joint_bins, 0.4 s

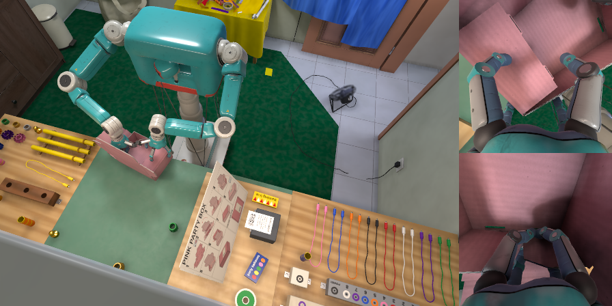R joints 53 44 -69 101 -122 81 -61, 439 -198 26, 11 -2 -99, 61 -78 9, 4, tips 0 -7 124, 6 0 121, 0 10 122, -7 0 122. L joints 59 19 -65 96 -126 84 -13, 413 -15 76, 15 -19 -97, -9 -98 18, 104, tips 0 56 123, 54 0 122, 0 -62 122, -54 0 123. Torso joints 471. Base. Camera 933 481 1253, -45 -11 -88, -25 97 1

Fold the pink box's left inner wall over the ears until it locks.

128 127 128 127 128 128 127 0 128 128 128 128 128 128 128 128 128 128 128 128 139 103 125 83 143 154 145 193 128 128 128 128 128 129 128 132 128 127 128 128 128 128 128 128
